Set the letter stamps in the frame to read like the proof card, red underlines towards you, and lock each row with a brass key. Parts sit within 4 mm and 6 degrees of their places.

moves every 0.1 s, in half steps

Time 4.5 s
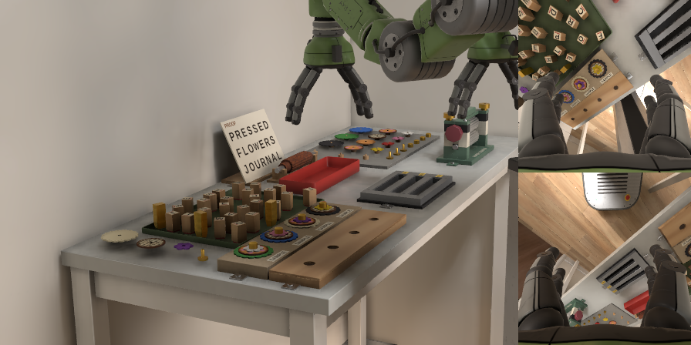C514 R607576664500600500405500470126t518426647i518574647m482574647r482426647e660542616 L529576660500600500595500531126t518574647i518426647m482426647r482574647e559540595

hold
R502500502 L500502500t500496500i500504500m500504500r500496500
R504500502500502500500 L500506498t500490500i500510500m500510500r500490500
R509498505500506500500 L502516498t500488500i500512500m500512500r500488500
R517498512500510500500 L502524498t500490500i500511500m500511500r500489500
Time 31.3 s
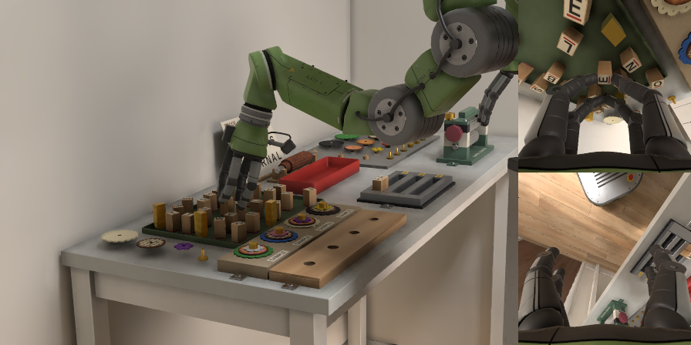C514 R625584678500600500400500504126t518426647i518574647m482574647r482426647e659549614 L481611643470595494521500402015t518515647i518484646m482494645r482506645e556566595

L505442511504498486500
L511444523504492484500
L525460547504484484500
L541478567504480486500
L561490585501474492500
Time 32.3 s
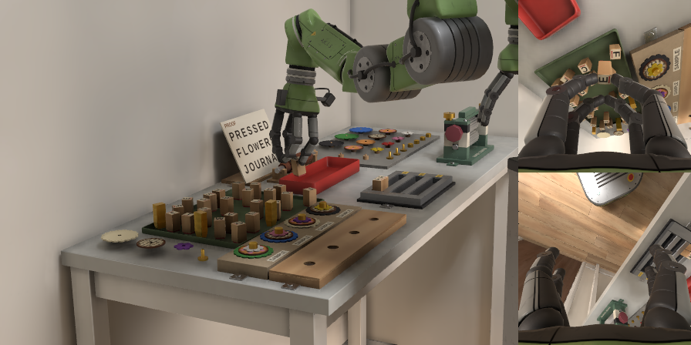C514 R625584678500600500400500504126t518426647i518574647m482574647r482426647e659549614 L513601679485598490557500418015t518515647i518484646m482494645r482506645e551551614

L613500567502468498500
L616500561500468498500
L617500553498468502500
L615502547496468504500
L610510539493470505500
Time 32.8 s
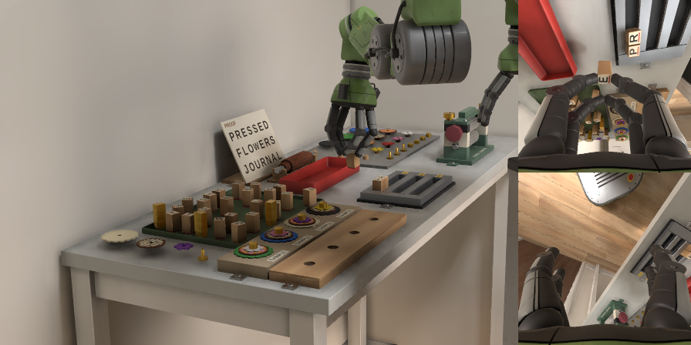C514 R625584678500600500400500504126t518426647i518574647m482574647r482426647e659549614 L543602693487598483578500438015t518515647i518484646m482494645r482506645e558544626

L599514531491472507500
L580516523489478507500e530482554
L559514515489484507500e523492547
L533510508491490505500e516498534
Re500498502 L516504502494494503500e507500523
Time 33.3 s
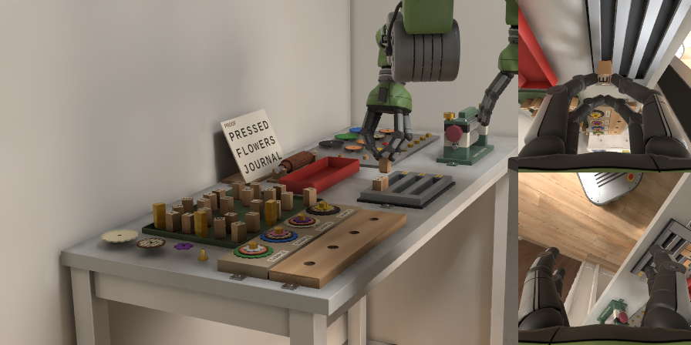C514 R626584678500600500400500504126t518426647i518574647m482574647r482426647e659549614 L559605698483594472587500451015t518515647i518484646m482494645r482506645e565539638

hold
hold
L498498498
hold
hold
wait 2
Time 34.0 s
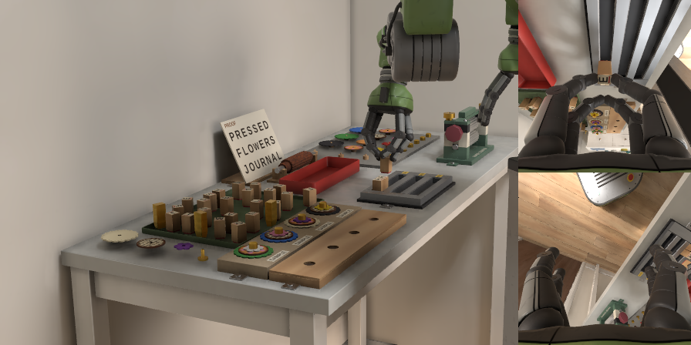C514 R626584678500600500400500504126t518426647i518574647m482574647r482426647e659549614 L560606698483594471587500451015t518515647i518484646m482494645r482506645e565540639

L498500498
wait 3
L500508496
L500516496
L500524496
L500526498
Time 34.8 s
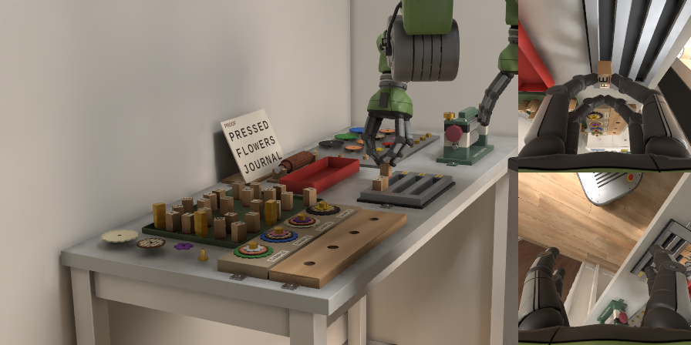C514 R626584678500600500400500504126t518426647i518574647m482574647r482426647e659549614 L560609698483594471587500451015t518515647i518484646m482494645r482506645e565541639

L500528498
L500524498
L498518496
L497512494
L497510494
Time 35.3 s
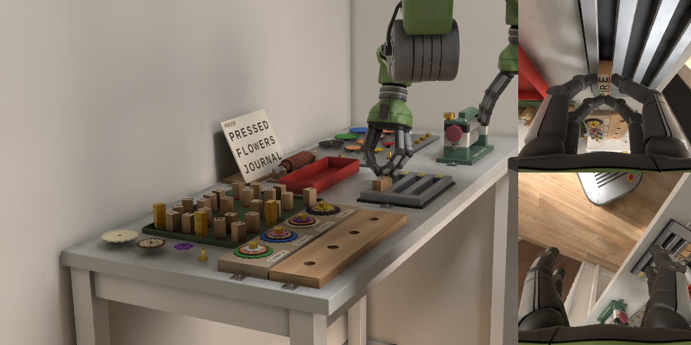C514 R626584678500600500400500504126t518426647i518574647m482574647r482426647e659549614 L560615697483594471587500451015t518515647i518484646m482494645r482506645e565544639

hold
L498500496
hold
hold
hold
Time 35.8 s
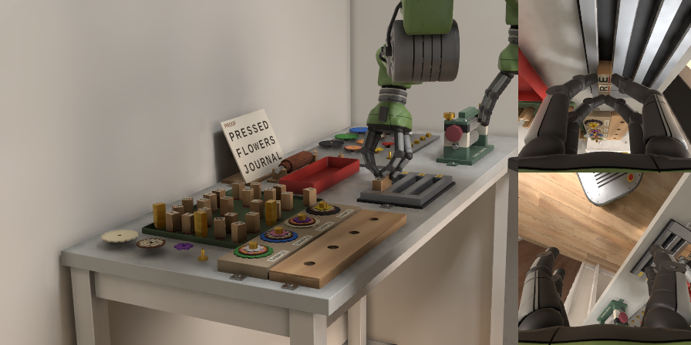C514 R626584678500600500400500504126t518426647i518574647m482574647r482426647e659549614 L559615697483594471587500451015t518515647i518484646m482494645r482506645e565545639

L500502498t500495498i500507498m500505498r500495498
Lt500499500i500501500m500501500r500499500
Lt500501500i500499500m500499500r500501500
Lt500502500i500498500m500499500r500501500
L498494498t500502500i500498500m500498500r500502500
L498486498t500503500i500497500m500497500r500503500
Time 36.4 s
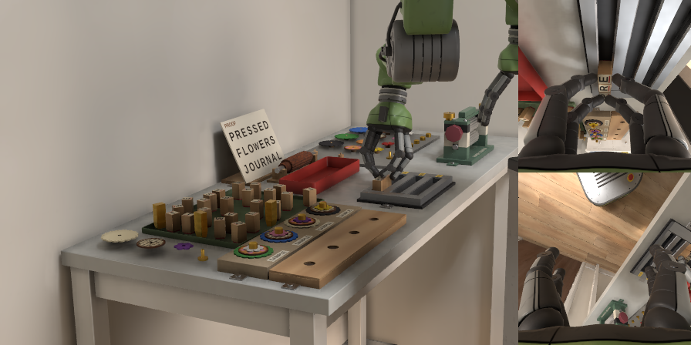C514 R626584678500600500400500504126t518426647i518574647m482574647r482426647e659549614 L559615697483594471587500451020t518518647i518482647m482492646r482508646e565545639

L500482498t500505500i500495500m500489500r500511500
L498482496t500503500i500497500m500489501r500511501
L489470491500502500500i500499500m500491501r500509501
L472462483i500501500m500495501r500505501
L447468468498506502500
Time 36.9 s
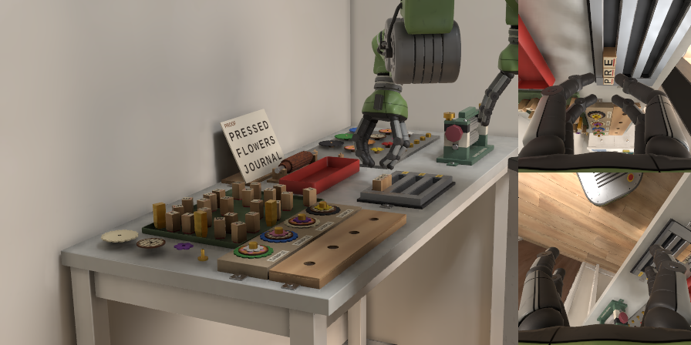C514 R626584678500600500400500504126t518426647i518574647m482574647r482426647e659549614 L557609695483594471587500450028t518521647i518478647m482481646r482519646e564542636

L425482453498508502500
L402492441498510502500
L389498435498512502500
L383500430496512502500
L381500430496512502500
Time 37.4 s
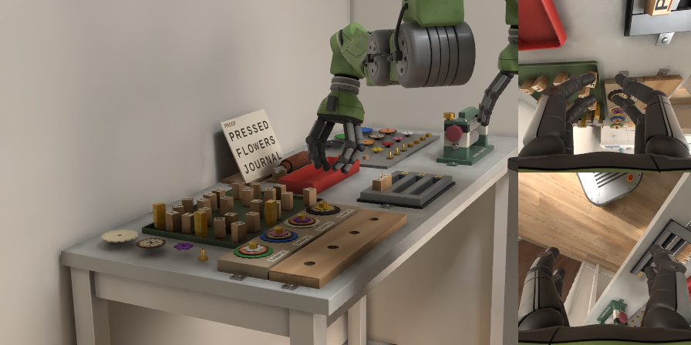C514 R625584678500600500400500504126t518426647i518574647m482574647r482426647e659549614 L531607681480594471582500442027t518522647i518479647m482480647r482520647e556546623

L381498430498512504500
L381498430498514504500
L381500430498514504500
L381500428498512504500
L381500428498512504500
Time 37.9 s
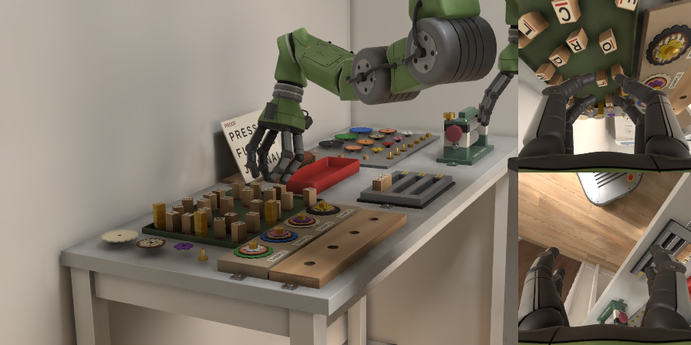C514 R625584678500600500400500504126t518426647i518574647m482574647r482426647e659549614 L496606661475593472574500433027t518522647i518479647m482480647r482520647e550552612

L383502430498514504500
L387506435498514504500
L394510438498512504500
L411512448498510504500
L432510460500508504500
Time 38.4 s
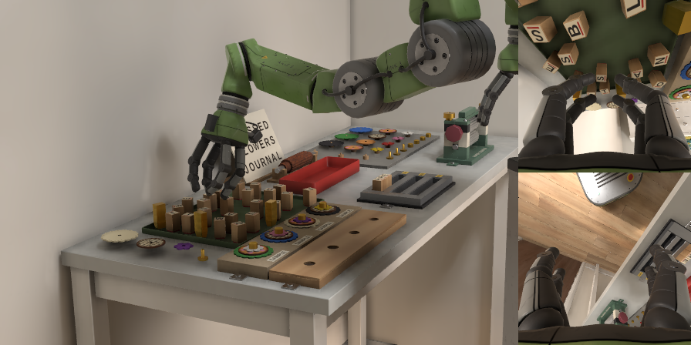C514 R625584678500600500400500504126t518426647i518574647m482574647r482426647e659549614 L469609646471592473567499425027t518521647i518479647m482480647r482520647e543556609

L460506477
L481504490500502504500
L494500497
hold
hold
hold
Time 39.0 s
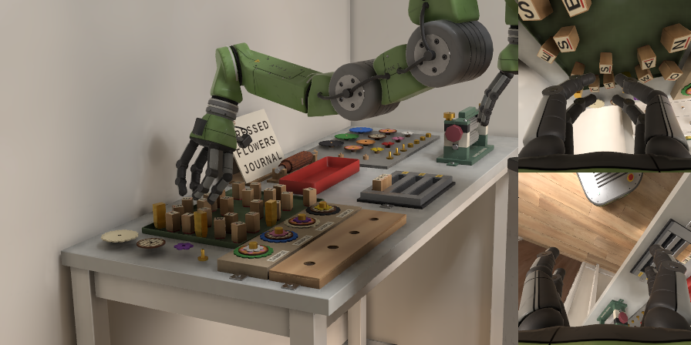C514 R625584678500600500400500504126t518426647i518574647m482574647r482426647e659549614 L465610644469591474566500424027t518521647i518479647m482480647r482520647e541557608

hold
hold
hold
L504498498
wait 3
L502508498
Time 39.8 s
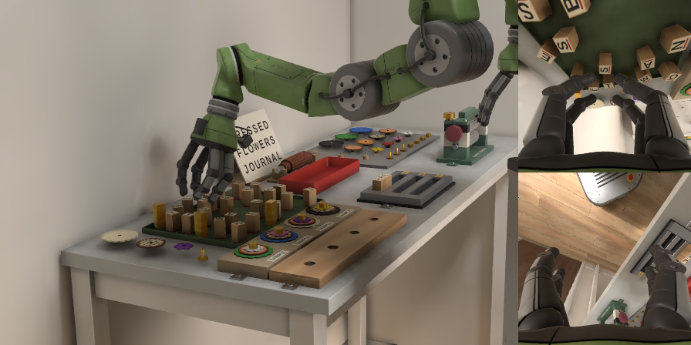C514 R625584678500600500400500504126t518426647i518574647m482574647r482426647e659549614 L465610644469591474566500425027t518521647i518479647m482480647r482520647e541557608

L502520498
L502526498
L502524498t500496500i500503500m500503500r500497500
L502516498t500494500i500505500m500505500r500495500
R502500498 Lt500494500i500505500m500505500r500495500
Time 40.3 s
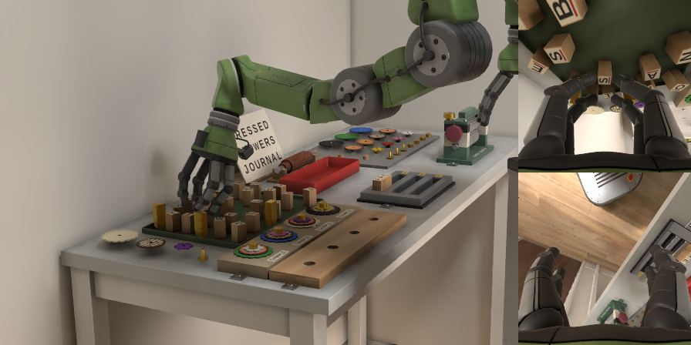C514 R625584678500600500400500504126t518426647i518574647m482574647r482426647e659549614 L465616644469591473566500425019t518517647i518482647m482483647r482517647e541559608

Lt500494500i500506500m500505500r500494500
Lt500499500i500501500m500505500r500495500
L500500498t500500499m500506500r500494500
Lm500506500r500494500
Lm500506500r500494500
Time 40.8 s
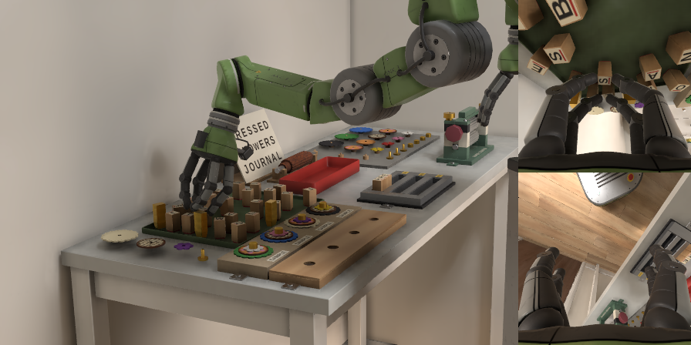C514 R625584678500600500400500504126t518426647i518574647m482574647r482426647e659549614 L465616644469591474566500425019t518517647i518482647m482491647r482509647e541559608

Lm500506500r500494500
L502498498t500497499i500505498m500503498r500497498
Lt500493498i500511496m500507496r500493496
Lt500490496i500515494m500512493r500488493
L502492500
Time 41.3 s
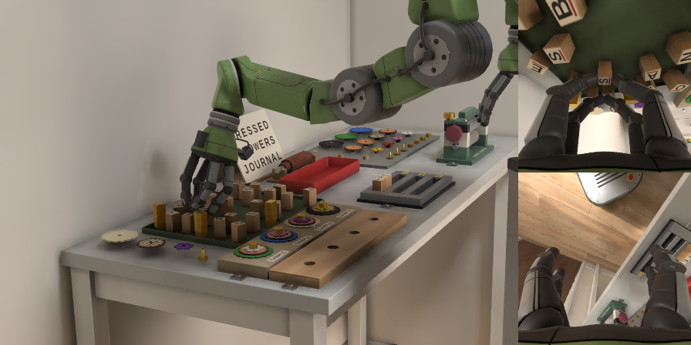C514 R625584678500600500400500504126t518426647i518574647m482574647r482426647e659549614 L465616644469591474566500425016t518515646i518484646m482494646r482506646e541559608

L502484500i500514495
L502464498t500491497
L506446501
L519436510
L536442520500498500500
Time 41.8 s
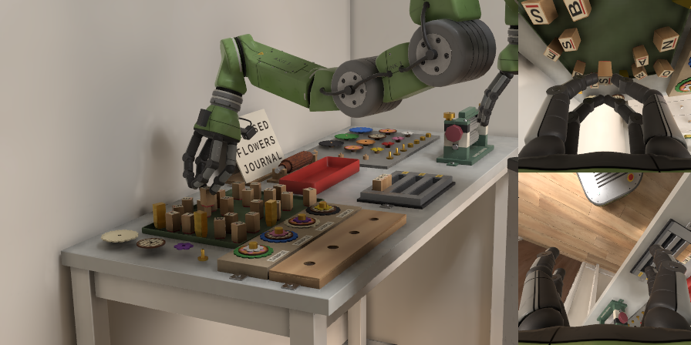C514 R625584678500600500400500504126t518426647i518574647m482574647r482426647e659549614 L468604645469591474566501424015t518515646i518484646m482494645r482506645e542556608

L562460537500494500500
L587480552500490498500
L605492564500488498500
L615498569498488498500
L619500572500486500500
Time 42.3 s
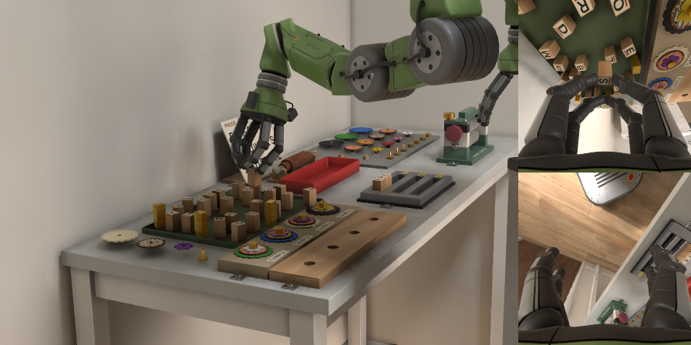C514 R625584678500600500400500504126t518426647i518574647m482574647r482426647e659549614 L493600660472591471572500431015t518515646i518484646m482494645r482506645e548551611

L621500572500486500500
L622500574500486498500
L620498574500488498500
L620498574500488498500e522472555
L622500574502486498500
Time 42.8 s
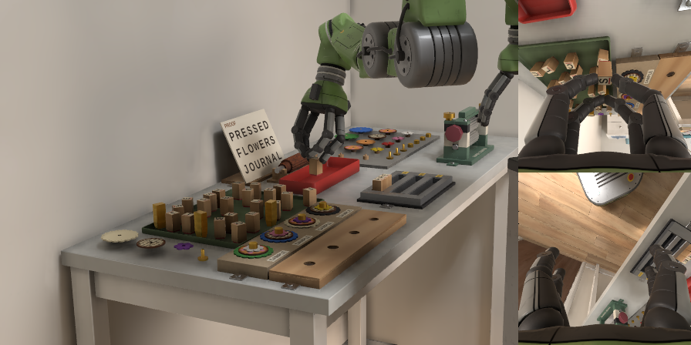C514 R625584678500600500400500504126t518426647i518574647m482574647r482426647e659549614 L524600679474591468579501439015t518515646i518484646m482494645r482506645e554543622

L622502574502486498500
L621504572500486498500e532482572
L617510572500488498500e536496574
L609516569502488498500e536500573
L592518555502490498500e533500562
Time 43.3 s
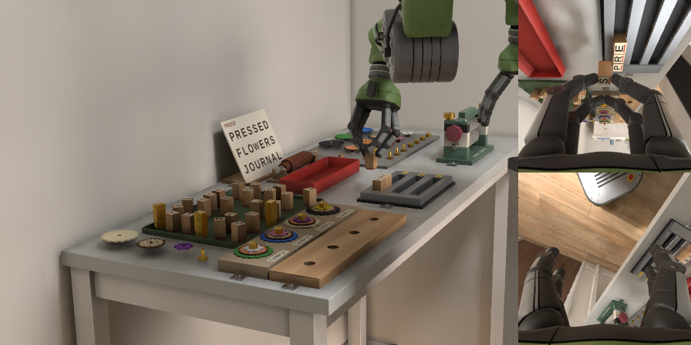C514 R626584678500600500400500504126t518426647i518574647m482574647r482426647e659550614 L554603698478591465586501448015t518515646i518484646m482494645r482506645e563538641

L570518540502492498500e527500547
L543512525
L519506510502498498500
L506504501
hold
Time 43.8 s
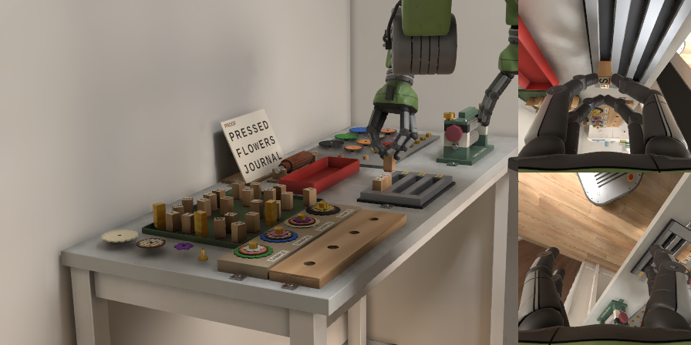C514 R626584678500600500400500504126t518426647i518574647m482574647r482426647e659550614 L563605702480591465587500451015t518515646i518484646m482494645r482506645e568538648

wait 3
L500498498
hold
L498498498
hold
hold
Lt500490496
hold
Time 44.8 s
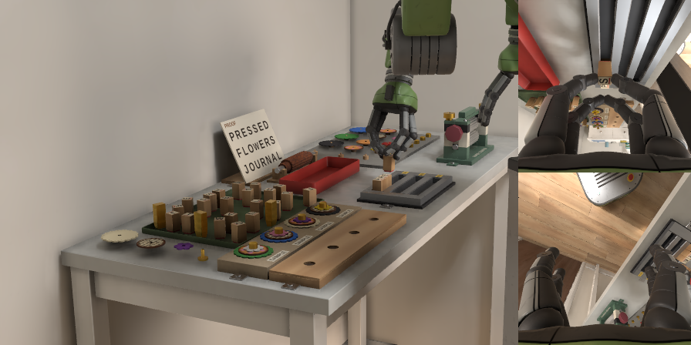C514 R626584678500600500400500504126t518426647i518574647m482574647r482426647e659550614 L562605702480591465587500451015t518515646i518484646m482494645r482506645e568538648

hold
L502506498
L502516498500498500500
L502524498
L500526498
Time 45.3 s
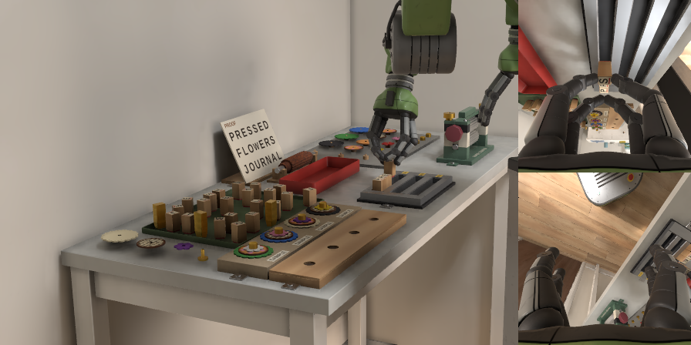C514 R626584678500600500400500504126t518426647i518574647m482574647r482426647e659550614 L563609702480591464587500451015t518515646i518484646m482494645r482506645e568539649

L500526498
L498524498
L498518496
L499512494
L499508494
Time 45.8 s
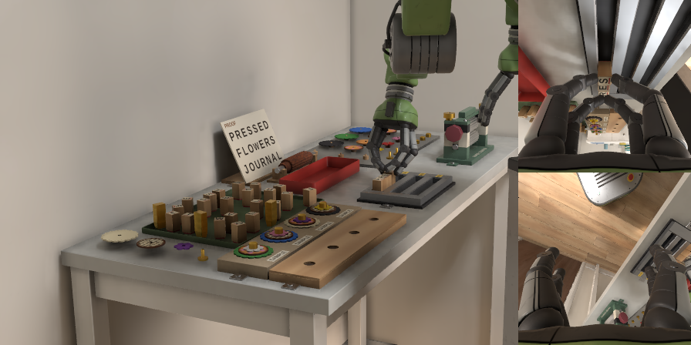C514 R626584678500600500400500504126t518426647i518574647m482574647r482426647e659550614 L563615702480591465587500452015t518515646i518484646m482494645r482506645e568543649

L496504496
hold
hold
hold
L500502496t500495498i500507498m500506498r500494498
Lt500501500i500501500m500501500r500499500
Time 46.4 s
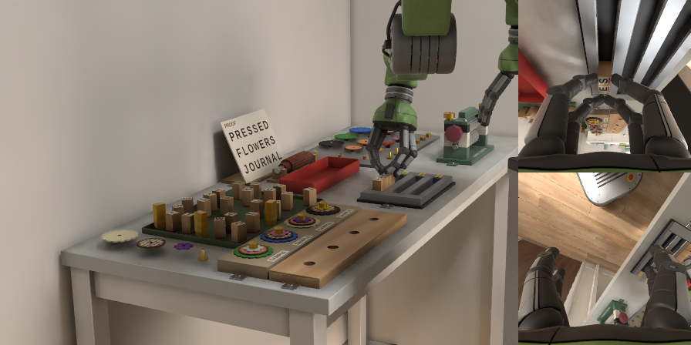C514 R626584678500600500400500504126t518426647i518574647m482574647r482426647e659550614 L562615702480591465587500451016t518515646i518484647m482494646r482506646e567543648

Li500499500m500499500r500501500
Lt500502500i500499500m500498500r500501500
L498494498t500502500i500498500r500502500
L498488498t500503500i500497500m500497500r500503500
L498482498t500505500i500494500m500489500r500511500
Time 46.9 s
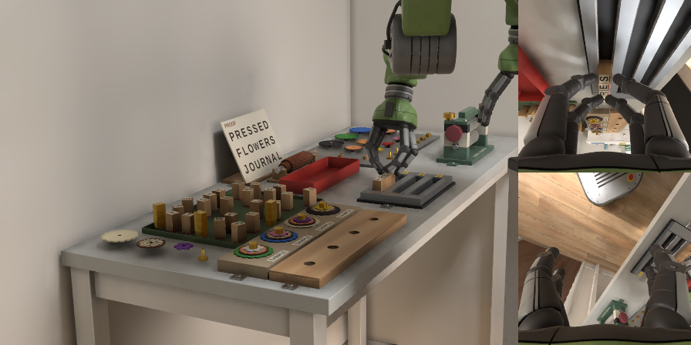C514 R626584678500600500400500504126t518426647i518574647m482574647r482426647e659550614 L562614702480591465587500451023t518519647i518481647m482490646r482509646e567543648

L498480496t500503500i500497500m500488500r500512500
L487470492t500501500i500499500
L471460487500502500500t500499500e486492482
L447468474500504498500e475504469
L422482463502504498500e467516458
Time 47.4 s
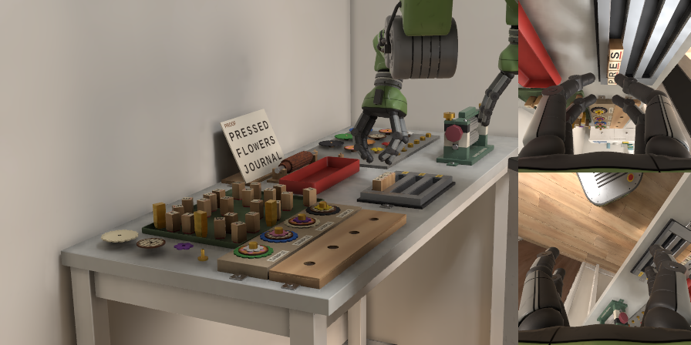C514 R626584678500600500400500504126t518426647i518574647m482574647r482426647e659550614 L554607698480592466586500450027t518521647i518478647m482480646r482520646e565541644

L399494452502506500500
L383498447500506500500
L376500442500506500500
L376500442502508500500
L378500444502508500500
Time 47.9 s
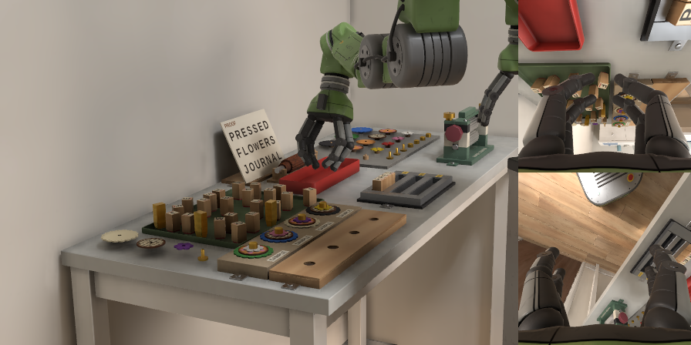C514 R625584678500600500400500504126t518426647i518574647m482574647r482426647e659550614 L523606685479593469583500445027t518521647i518478647m482479646r482520646e554548630

L378498444502508500500
L378500444502508500500
L376500442500508500500
L376500444500508500500
L377502446502508500500
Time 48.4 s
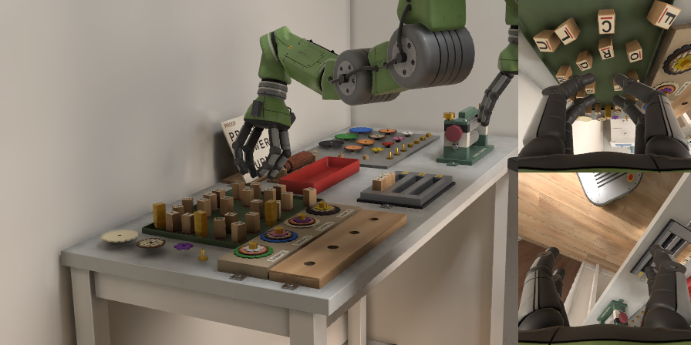C514 R625584678500600500400500504126t518426647i518574647m482574647r482426647e659550614 L490607671479594472579499439027t518521647i518478647m482479646r482520646e543554623

L381506446502508500500
L389510449502508500500
L410510460
L433510470502504502500
L460506481
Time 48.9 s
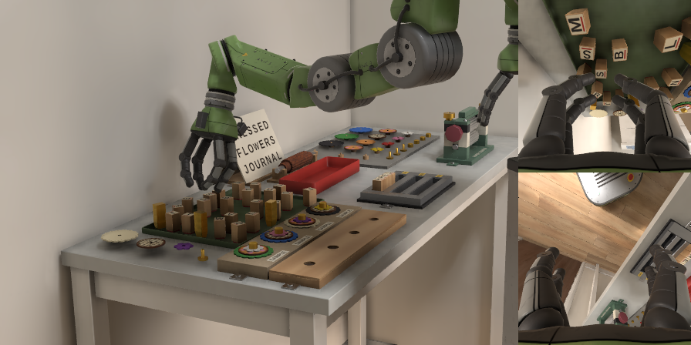C514 R625584678500600500400500504126t518426647i518574647m482574647r482426647e659550614 L466610660479594474576499436027t518521647i518478647m482479646r482520646e533556621

L481502492502502502500
hold
hold
hold
hold
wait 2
